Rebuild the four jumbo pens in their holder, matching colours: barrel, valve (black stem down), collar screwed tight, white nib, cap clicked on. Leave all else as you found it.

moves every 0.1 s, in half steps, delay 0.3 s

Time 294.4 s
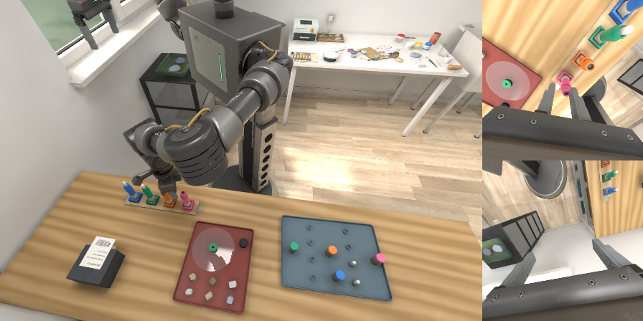C552 R382574445494600506477505403110e389501505 L440672350499600500473500596028e482576315

L615512465e616504475
L612512466
L615512465
L615514465
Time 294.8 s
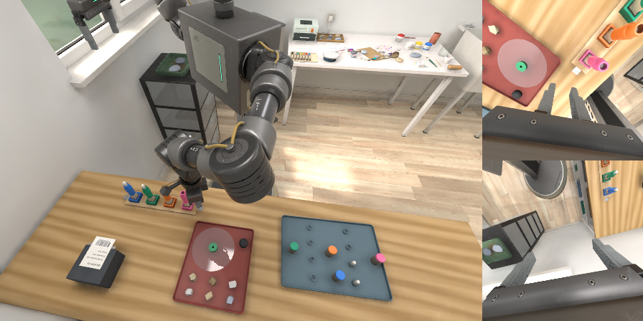C552 R382574445494600507477505403110e389501505 L463675342499600500473500596028e504577308

L617512463
L615512465
L615512465
L615512465
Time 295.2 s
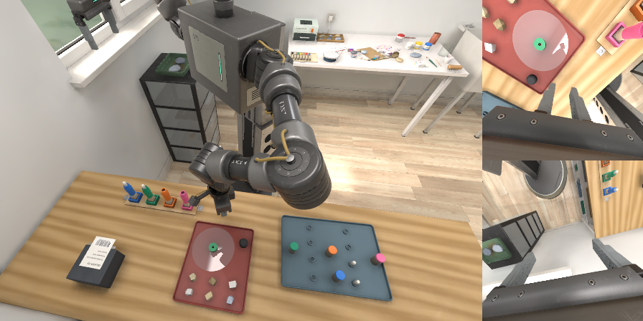C552 R382574445494600507477505403110e389501505 L486677334500600500473500596028e532580307

L615512465
L612512466
L615512465
L613512464
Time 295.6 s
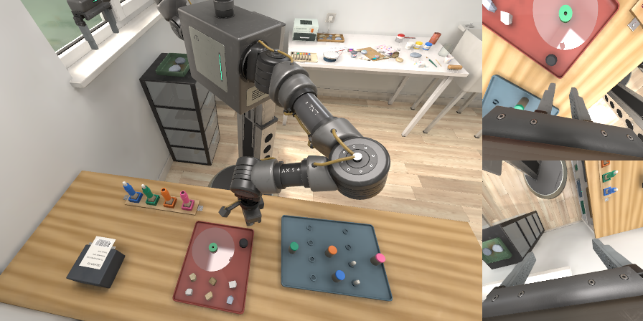C552 R382574445494600506477505403110e389501505 L509680327500600500473500596028e561583315

L615512463
L613512464e586512580
L612510466e568514574
L615512465e559508569
